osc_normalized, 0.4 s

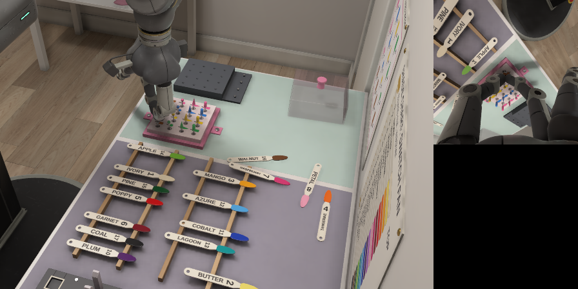R 475 32 69, -6 6 -100, -69 72 8, 0, tips 0 -12 176, 30 122 160, 0 8 179, -30 124 157. Base. Camera 799 -741 739, -18 71 -68, 96 26 3

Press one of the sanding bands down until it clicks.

[0.001, 0.001, -0.058, 0.000, 0.000, 0.000, 1.00, 0.000, 0.010, -0.005, 0.000, -0.047, 0.039, 0.000, -0.011, -0.005, 0.000, -0.041, 0.034, 0.000, 0.000, 0.000]
